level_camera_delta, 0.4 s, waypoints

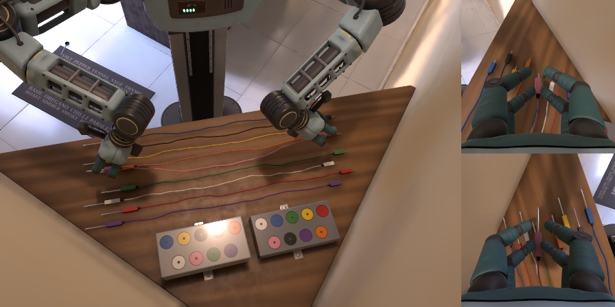R -273 788 325, -49 86 -14, 8 20 98, 18, tips 19 -17 131, 19 17 131, -19 11 129, -19 -11 130. L 293 787 440, 69 70 18, 44 -20 -87, 18, tips 19 17 131, 19 -17 131, -19 -11 130, -19 11 130. Base. Camera 906, 5 91 42, 100 -5 0

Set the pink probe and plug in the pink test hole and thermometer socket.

R526442468478530460501t500500500i500500500m500480489r500521489 L481457463463468528500t500501500i500500500m500521489r500479489 B500500500
